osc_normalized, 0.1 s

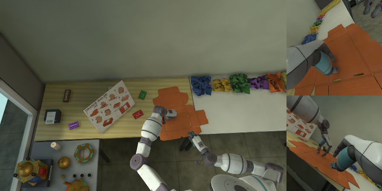R 562 -65 892, 69 17 -70, 68 16 71, 11, tips 22 36 153, 23 80 155, 9 55 93. L 772 36 823, 0 0 -100, -16 99 0, 11, tips 22 -37 153, 23 -82 154, 8 -55 93. Base. Camera 130 401 2578, 47 -8 -88, -20 -98 -1

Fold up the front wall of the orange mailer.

[0.003, 0.015, -0.015, 0.000, 0.000, 0.000, 0.81, 0.000, 0.000, 0.000, 0.000, 0.000, 0.000, 0.000, 0.000, 0.000, 0.000, 0.000, 0.000, 0.000, 0.000, 0.000, 0.72, 0.000, 0.000, 0.000, 0.005, 0.007, 0.003, 0.000, 0.000, 0.000, 0.000, 0.000, 0.000]
